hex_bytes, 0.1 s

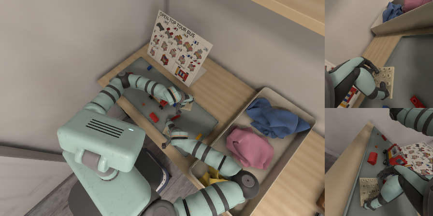R 4 860 227, 0 100 0, -31 0 95, 71, tips 13 -3 104, 20 80 105, 5 81 105. L 107 821 368, 0 100 0, -89 0 -45, 17, tips 14 -19 91, 14 -58 92, 5 -38 54. Base. Camera 897, -4 92 39, 100 4 0

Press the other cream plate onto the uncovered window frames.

8008008008008008001F18008008008008008008008008007788957707F88008AEFA28017F280080180C7FB800800800800800800
